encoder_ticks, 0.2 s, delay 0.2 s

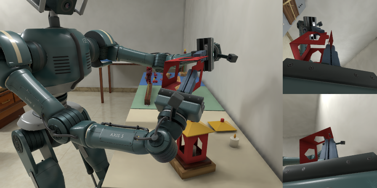R joints 51 -6 0 46 -55 81 -83, 607 -14 392, 2 77 63, 100 3 -7, 1. L joints 71 35 -53 67 -31 65 11, 586 86 427, 4 -100 3, -11 3 99, 1. Torso joints 383. Base. Camera 787 -539 510, -52 80 -30, 84 54 -1
2632,1982,2049,2571,1422,2970,1107,1,2858,2443,1442,2809,1694,2784,2174,1,383,0,0,2048

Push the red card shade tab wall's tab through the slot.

2630,1981,2051,2573,1424,2968,1105,0,2852,2451,1434,2820,1702,2773,2214,0,383,0,0,2048
